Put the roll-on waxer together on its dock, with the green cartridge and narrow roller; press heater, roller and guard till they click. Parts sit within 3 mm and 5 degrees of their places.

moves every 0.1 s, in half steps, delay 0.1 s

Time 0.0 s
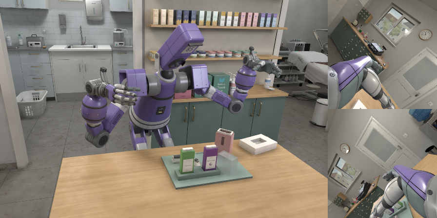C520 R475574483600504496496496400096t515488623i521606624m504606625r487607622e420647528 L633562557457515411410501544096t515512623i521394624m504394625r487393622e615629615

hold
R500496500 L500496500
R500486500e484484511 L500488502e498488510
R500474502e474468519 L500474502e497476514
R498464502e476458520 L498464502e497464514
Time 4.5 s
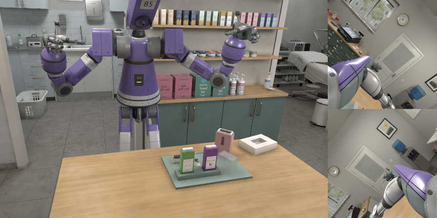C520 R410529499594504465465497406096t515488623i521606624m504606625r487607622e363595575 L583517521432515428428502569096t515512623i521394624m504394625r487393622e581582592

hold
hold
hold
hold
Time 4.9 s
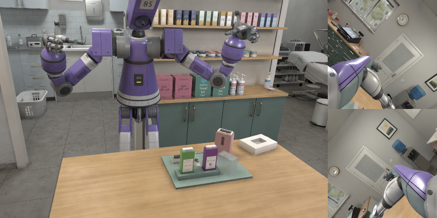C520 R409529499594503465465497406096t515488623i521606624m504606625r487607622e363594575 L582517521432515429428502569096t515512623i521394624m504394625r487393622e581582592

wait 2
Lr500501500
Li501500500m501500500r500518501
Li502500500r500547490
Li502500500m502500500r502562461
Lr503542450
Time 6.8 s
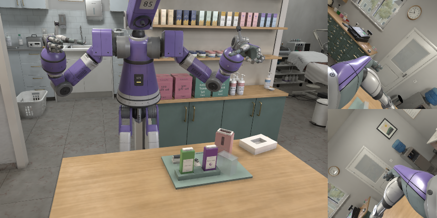C520 R409529499594503465465497406096t515488623i521606624m504606625r487607622e363594575 L587553502444530423419495558096t515512623i523394624m506394625r490460566e576592604

L493694482524490480500e469530569
L485690501522492480500e468522573
L478666518520496481500e471514568
L474638528517500483500e477508559
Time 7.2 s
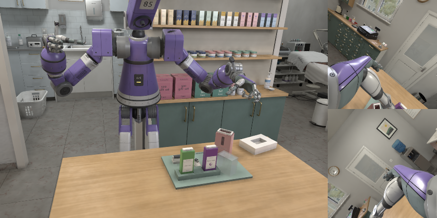C520 R409529499594503465465496406096t515488623i521606624m504606625r487607622e363594575 L586588501453547426415497553096t515512623i523394624m506394625r490460566e569597618

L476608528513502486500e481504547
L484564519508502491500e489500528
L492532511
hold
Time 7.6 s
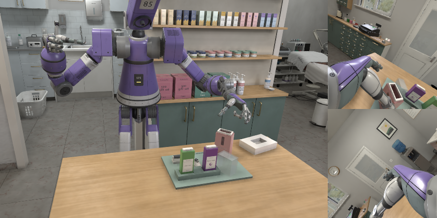C520 R409529499594503465465496406096t515488623i521606624m504606625r487607622e363594575 L582609506456557431416500554096t515512623i523394624m506394625r490460566e566597625

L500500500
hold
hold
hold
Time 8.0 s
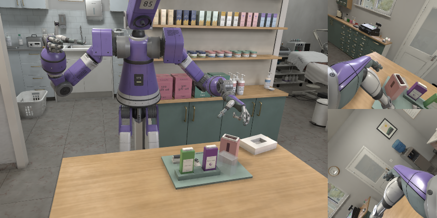C520 R409529499594503465465496406096t515488623i521606624m504606625r487607622e363594575 L582609506456557431416500553096t515512623i523394624m506394625r490460566e566597625

hold
hold
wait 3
L503498484t500495501i500505501m500505500
L506498467
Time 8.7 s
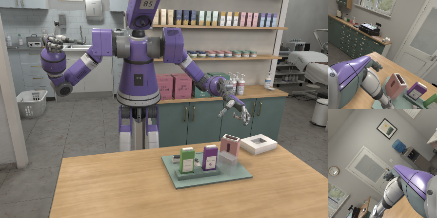C520 R409529499594503465465496406096t515488623i521606624m504606625r487607622e363594575 L582609505456557431416500554096t515511623i523396625m506395625r490460566e567597624

L508498445500502500500m500504500
L507504432
L498514426
L486530434
